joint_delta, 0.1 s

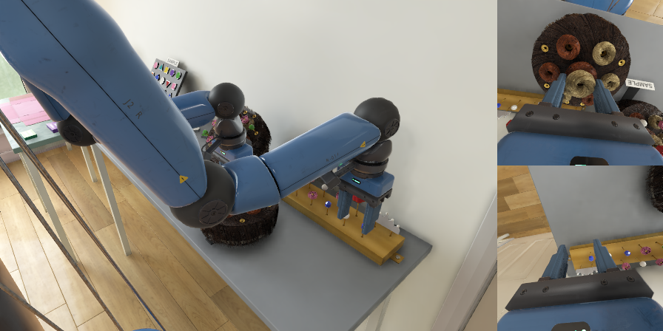R joints 10 18 86 0 -105 -14, 538 -300 147, 0 0 -100, -6 100 0, 49. L joints -38 10 96 -3 -103 40, 422 -36 133, 7 1 -100, -5 100 1, 52. Torso joints 845. Camera 59 -595 620, 49 68 -54, 80 -59 -2

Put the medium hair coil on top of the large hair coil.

R500500499500501500500 L502499496501508498493
